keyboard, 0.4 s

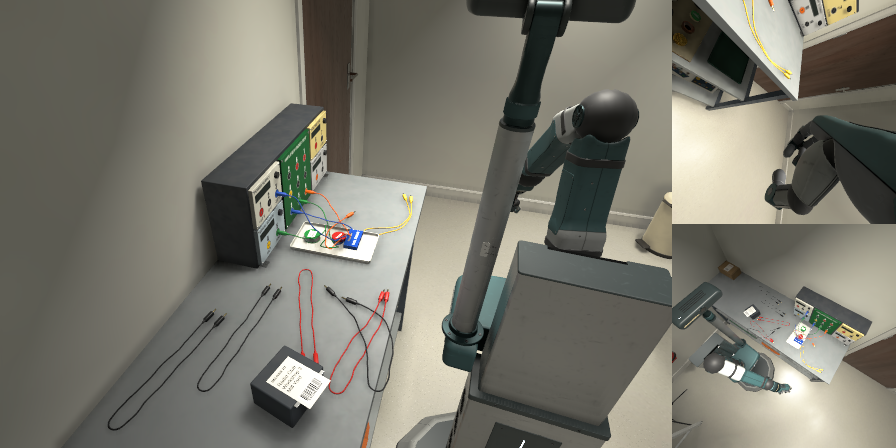R 547 727 1106, 49 85 19, -53 11 84, 12, tips 18 28 107, 18 66 108, 7 43 74. Base. Camera 857, 0 58 81, 100 0 0

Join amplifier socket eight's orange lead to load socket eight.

B -102 0 -0.2
